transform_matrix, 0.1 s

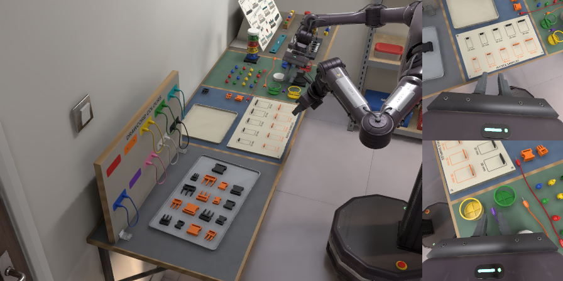R 596 -229 48, 17 55 -82, 95 -30 0, 24. L 472 195 177, 45 -20 -87, -41 -91 0, 24. Base. Camera 252 1771 1276, 27 -73 -63, -94 -34 0
right matrix: 0.247 0.954 0.169 0.596 0.783 -0.300 0.546 -0.229 0.571 -0.002 -0.821 0.048; gripper: 0.024
left matrix: 0.794 -0.405 0.453 0.472 -0.350 -0.914 -0.204 0.195 0.496 0.003 -0.868 0.177; gripper: 0.024
base: 0.000 0.000 0.000

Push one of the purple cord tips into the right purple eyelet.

right matrix: 0.253 0.951 0.177 0.600 0.785 -0.309 0.537 -0.222 0.565 0.003 -0.825 0.028
left matrix: 0.794 -0.405 0.453 0.472 -0.350 -0.914 -0.204 0.195 0.496 0.004 -0.868 0.177
